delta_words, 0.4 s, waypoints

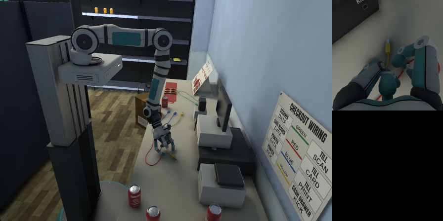R 57 733 908, 47 71 -53, -82 57 4, 46, tips 0 29 97, 25 -8 108, 21 29 145, 16 -23 64, -33 -11 145. Base. Camera 760, 2 46 89, 100 -5 0

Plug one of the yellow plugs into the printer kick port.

R right 5 down 2 near 5 open 1t500502493i500500500m498498498r500500501l504501498 B500500500
